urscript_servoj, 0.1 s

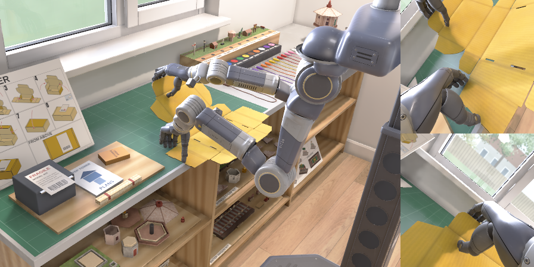R joints -19 42 -14 56 -28 -34 40, 712 45 881, 54 9 -84, 83 13 55, 54, tips 14 14 124, 21 85 125, 4 82 125, -12 82 122, -27 84 109. L joints 23 15 -17 93 24 -77 -33, 498 202 775, -1 1 -100, -88 47 2, 81, tips 15 2 124, 21 -95 125, 4 -93 125, -12 -95 121, -28 -95 107. Torso joints 549. Base. Camera -292 1171 1572, 51 -70 -50, -78 -62 6
servoj([-0.3266, 0.7356, -0.2516, 0.9775, -0.4938, -0.6002, 0.7045]) # right
rq_move(111) # right
set_thumb([0.014, 0.014, 0.124]) # right
set_index([0.021, 0.085, 0.125]) # right
set_middle([0.004, 0.082, 0.125]) # right
set_ring([-0.012, 0.082, 0.122]) # right
set_little([-0.027, 0.084, 0.109]) # right
servoj([0.4094, 0.2541, -0.2907, 1.6308, 0.4137, -1.3410, -0.5783]) # left
rq_move(40) # left
set_thumb([0.015, 0.002, 0.124]) # left
set_index([0.021, -0.095, 0.125]) # left
set_middle([0.004, -0.093, 0.125]) # left
set_ring([-0.012, -0.095, 0.121]) # left
set_little([-0.028, -0.095, 0.107]) # left
set_torso([0.549])
set_base([0.000, 0.000, 0.0000])

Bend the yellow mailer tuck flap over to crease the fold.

servoj([-0.3445, 0.6365, -0.2239, 1.0151, -0.8237, -0.4470, 0.9755]) # right
rq_move(112) # right
set_thumb([0.016, 0.011, 0.124]) # right
set_index([0.022, 0.078, 0.125]) # right
set_middle([0.004, 0.081, 0.125]) # right
servoj([0.4108, 0.2427, -0.2901, 1.5861, 0.4157, -1.3127, -0.5946]) # left
rq_move(50) # left
set_thumb([0.016, -0.007, 0.124]) # left
set_index([0.021, -0.094, 0.126]) # left
set_middle([0.001, -0.104, 0.126]) # left
set_little([-0.027, -0.095, 0.107]) # left
set_torso([0.546])
set_base([0.000, 0.000, -0.0002])
